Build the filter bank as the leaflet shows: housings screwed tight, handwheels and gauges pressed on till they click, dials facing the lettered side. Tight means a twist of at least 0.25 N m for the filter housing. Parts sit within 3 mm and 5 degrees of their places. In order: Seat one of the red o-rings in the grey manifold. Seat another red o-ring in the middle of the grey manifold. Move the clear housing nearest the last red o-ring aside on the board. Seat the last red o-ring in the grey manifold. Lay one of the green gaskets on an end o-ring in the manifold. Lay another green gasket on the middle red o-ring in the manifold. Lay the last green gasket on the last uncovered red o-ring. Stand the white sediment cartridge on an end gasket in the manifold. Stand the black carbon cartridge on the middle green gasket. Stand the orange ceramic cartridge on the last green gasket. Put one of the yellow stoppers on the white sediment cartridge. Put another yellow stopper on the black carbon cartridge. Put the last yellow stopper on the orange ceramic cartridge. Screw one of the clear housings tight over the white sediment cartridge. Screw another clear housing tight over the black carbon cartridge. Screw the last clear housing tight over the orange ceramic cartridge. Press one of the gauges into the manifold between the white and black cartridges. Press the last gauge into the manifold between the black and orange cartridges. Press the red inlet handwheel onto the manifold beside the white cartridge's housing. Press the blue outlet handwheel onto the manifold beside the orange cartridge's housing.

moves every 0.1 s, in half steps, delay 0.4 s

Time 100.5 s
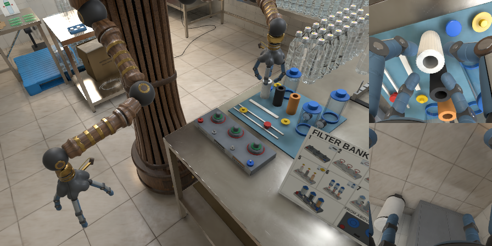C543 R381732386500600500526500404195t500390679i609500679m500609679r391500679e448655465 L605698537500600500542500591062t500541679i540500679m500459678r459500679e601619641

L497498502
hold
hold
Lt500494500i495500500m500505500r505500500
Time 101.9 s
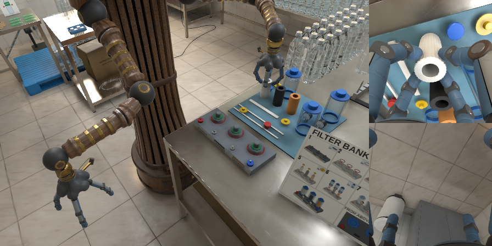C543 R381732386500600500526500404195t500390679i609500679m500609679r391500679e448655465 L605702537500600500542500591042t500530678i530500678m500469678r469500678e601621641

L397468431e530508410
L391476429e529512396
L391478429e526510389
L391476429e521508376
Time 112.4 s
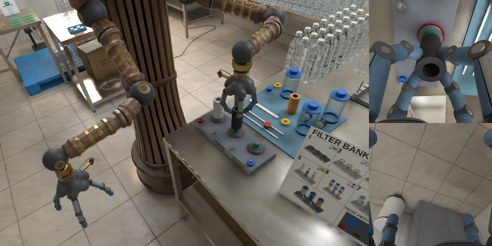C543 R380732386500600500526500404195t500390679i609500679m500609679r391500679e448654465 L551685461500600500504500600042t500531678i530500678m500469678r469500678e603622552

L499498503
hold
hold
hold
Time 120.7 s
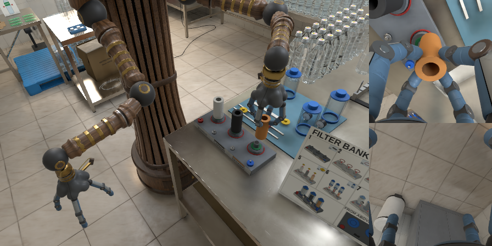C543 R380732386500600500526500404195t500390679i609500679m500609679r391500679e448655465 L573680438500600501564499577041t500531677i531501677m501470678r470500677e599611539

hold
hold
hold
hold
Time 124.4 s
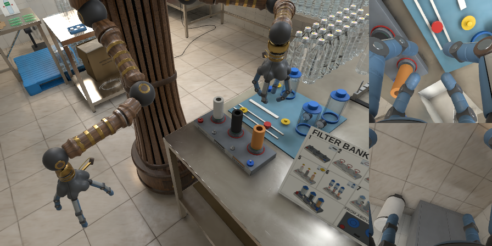C543 R380732386500600500526500404195t500390679i609500679m500609679r391500679e448655465 L589674475501600497561502579061t500540679i540500679m500460679r460500679e612611575

L550494613e485498611
L550492613500496500500
L553492613
L553492613500496500500
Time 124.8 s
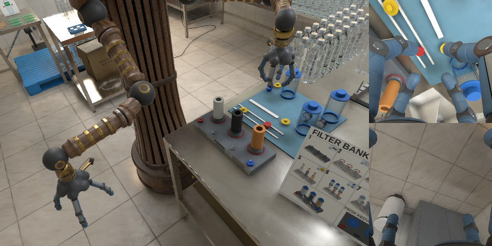C543 R381732386500600500526500404195t500390679i609500679m500609679r391500679e448654465 L601673500501600496559503581062t500540679i540500679m500459679r460500679e613611603

L550494613500496500500e462494597
L550496613500496500500
L550502608500496500500
L543524594500496500500
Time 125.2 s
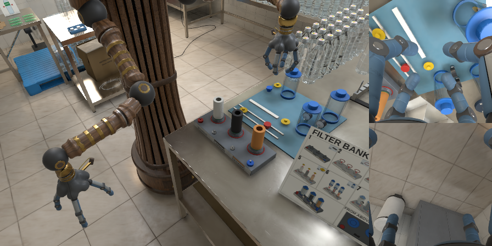C543 R380732386500600500526500404195t500390679i609500679m500609679r391500679e448655465 L613672525501600494557504582062t500540679i540500679m500459679r460500679e607612630

L533546574
L519560545e479508527
L507566522e499460513
L502572511e510444501
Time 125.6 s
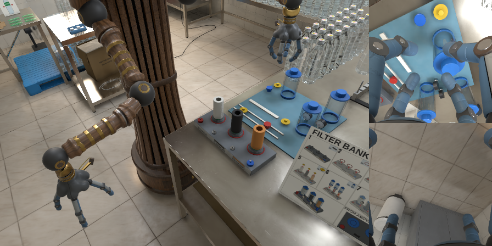C543 R380732386500600500526500404195t500390679i609500679m500609679r391500679e448655465 L625673549501600493554505584062t500540679i540500679m500459679r460500679e597612652

L499580506e507484496
L497588502e502526492
L497590502e500546488
L497580502e498546489
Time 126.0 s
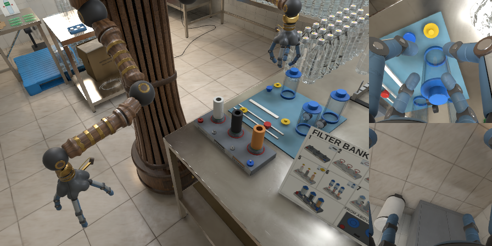C543 R381732386500600500526500404195t500390679i609500679m500609679r391500679e448654465 L629687558501600494554505584062t500540679i540500679m500459679r460500679e591612660

L497560499e498540489
L497538499e498524494
L496516500499500498500
hold
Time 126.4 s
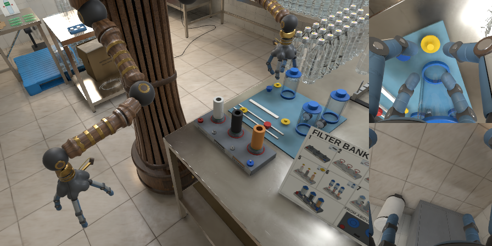C543 R381732386500600500526500404195t500390679i609500679m500609679r391500679e448655465 L629707558501600494554505584062t500540679i540500679m500459679r460500679e592614659

hold
hold
Lt500495500i496500500m500506500r505500500
L498498501500498500500t500489500i490500500m500511500r510500500
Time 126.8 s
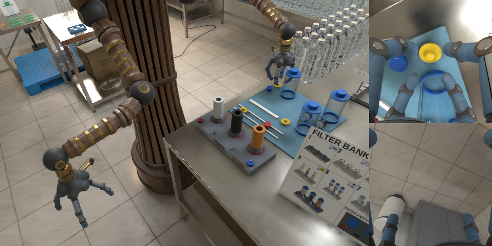C543 R381732386500600500526500404195t500390679i609500679m500609679r391500679e448654465 L629714558501600493554505584062t500540679i540500679m500459679r460500679e591620658

Lt500488500i488500500m500513500r512500500
Lt500489500i488500500m500512500r512500500
L497502502t500495500i495500500m500506500r505500500
L497506502t500497500i495500500m500504500r505500500
L498512501t500496498i495500498m500506497r505500498
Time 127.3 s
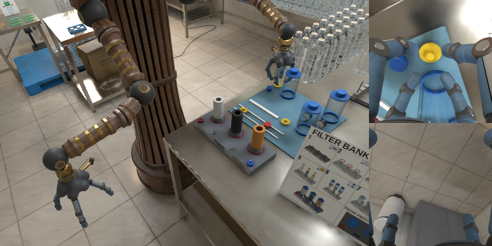C543 R381732386500600500526500404195t500390679i609500679m500609679r391500679e448654465 L629714558502600493553505584052t500535679i537500679m500464679r464500679e591620658

L497518499t500499500i498500500m500502500r502500500
L496520500i499500500
L497518502m500498501
hold
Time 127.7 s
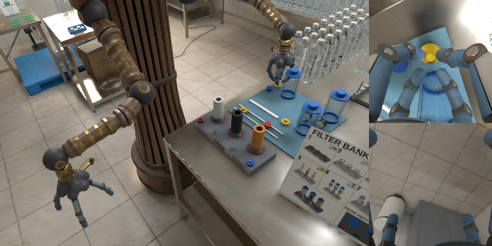C543 R381732386500600500526500404195t500390679i609500679m500609679r391500679e448654465 L629715558502600493553505585032t500525679i527500679m500474679r473500679e591620658

L498500501
hold
hold
Lt500495500i495500500m500505500r505500500
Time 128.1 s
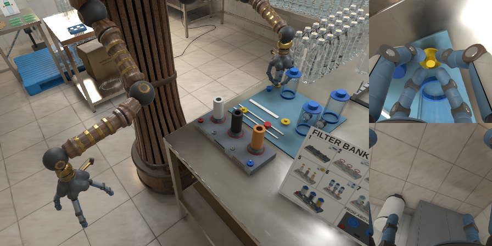C543 R381732386500600500526500404195t500390679i609500679m500609679r391500679e448654465 L629720558501600493553505585029t500524679i524500679m500476679r475500679e590623657

hold
Lt500495500i495500500m500506500r506500500
Lt500495500i495500500m500506500r506500500
Lt500495500i495500500m500506500r506500500
Lt500500499i495500500m500506500r506500500
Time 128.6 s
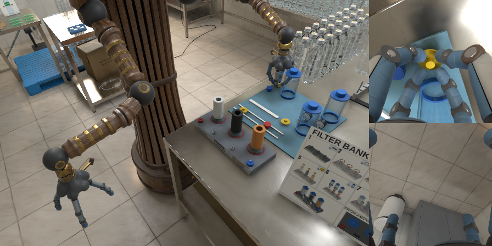C543 R381732386500600500526500404195t500390679i609500679m500609679r391500679e448654465 L629720558502600493553505585025t500522679i522500679m500477679r477500679e590623657

Li494500499m500502499r505500499
Lt500496498i496500497m500506496r506500496
Lt500492497i491499494m500510493r510499493
Lt500490496i488499492m500513492r513499492
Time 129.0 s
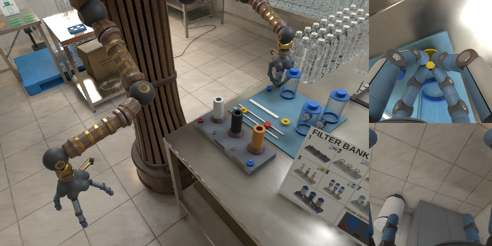C543 R381732386500600500526500404195t500390679i609500679m500609679r391500679e448654465 L629720558502600493553505585014t500516679i517500679m500483680r483500680e590623657

L498486501t500494497i492499495m500509495r509499495
L496464500t500495498i492500496
L494438499m500509496
L493416497e511454502
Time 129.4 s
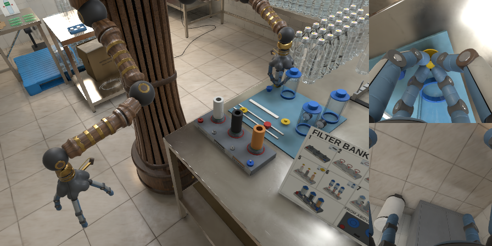C543 R381732386500600500526500404195t500390679i609500679m500609679r391500679e448654465 L629720558502600493553505585011t500515678i516500679m500485679r485500679e590623657

L487402494e513444501
L478396488t500493497i490500495m500511494r510500495e512446500
L468400480t500492496i489500494m500513493r511500494e513452494
L458406472i488500493r512500493e516454488
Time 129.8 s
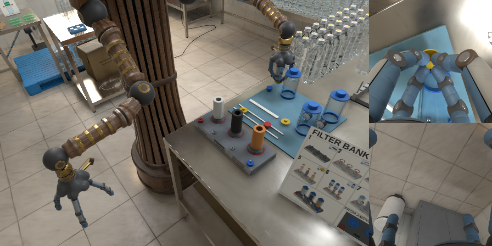C543 R381732386500600500526500404195t500390679i609500679m500609679r391500679e448654465 L628710558502600493553505585011t500515679i516500679m500485679r485500679e591620658

L448414462e521458477
L436424455t500492495e525466468
L422438445e530474457
L410450436e536476441
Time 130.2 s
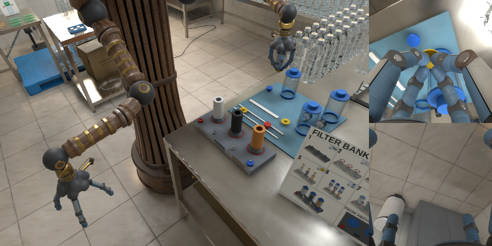C543 R380732386500600500526500404195t500390679i609500679m500609679r391500679e448655465 L623689554502600493553505585010t500515679i515500679m500485679r485500679e592608659

L402464432e540484429
L397478428i489499494r511500494e543490418
L396488426498502501500e542498409
L395498427e540510394
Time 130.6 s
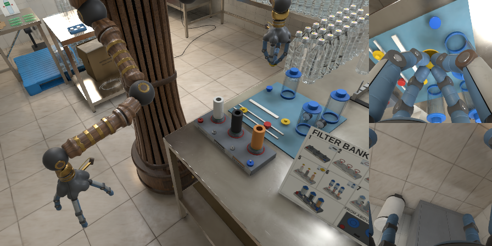C543 R381732386500600500526500404195t500390679i609500679m500609679r391500679e448654465 L609673543502600493553504585010t500514678i515500678m500485679r485500679e597599654

L395504427e538510384
L393510428e533512377
L395508427e525512364
L396508426
